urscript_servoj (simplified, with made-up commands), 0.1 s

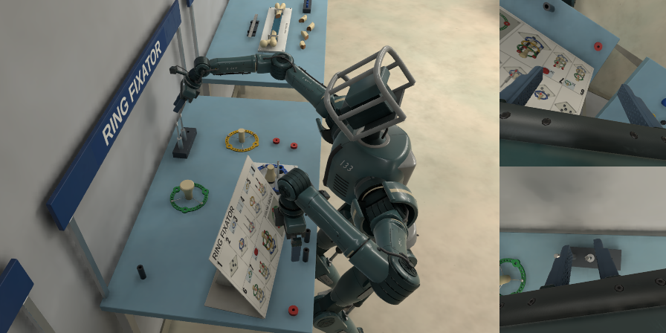R joints 119 55 -121 59 -73 57 2, 644 -494 208, 57 -1 -82, -3 -100 0, 32. L joints 142 63 -106 114 -56 108 -127, 334 279 296, 0 0 -100, 0 100 0, 110. Torso joints 353. Base. Camera 503 971 1245, -7 -72 -69, -99 13 -3
right: servoj([2.0685, 0.9539, -2.1170, 1.0265, -1.2828, 0.9963, 0.0331])
right: rq_move(180)
left: servoj([2.4802, 1.0930, -1.8554, 1.9860, -0.9739, 1.8865, -2.2097])
left: rq_move(0)
set_torso([0.353])
set_base([0.000, 0.000, 0.0000])

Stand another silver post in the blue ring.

right: servoj([2.0264, 0.9715, -2.1214, 1.0559, -1.2968, 0.9431, 0.0476])
left: servoj([2.4801, 1.0922, -1.8554, 1.9856, -0.9738, 1.8865, -2.2096])
set_base([0.000, 0.000, -0.0001])
